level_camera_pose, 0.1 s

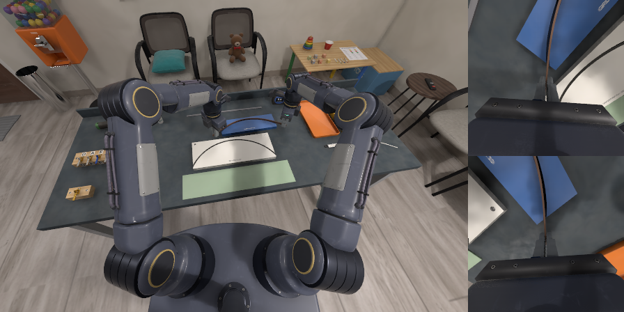R 240 620 590, -1 100 0, 37 0 93, 3. L -85 619 530, 0 100 0, 70 0 -72, 3. Camera 647, 0 84 55, 100 0 0
R560655397499600500537500593003 L479655382500600500570500428003

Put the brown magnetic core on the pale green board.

R560649398499600500537500593000 L479650382500600500570500428000
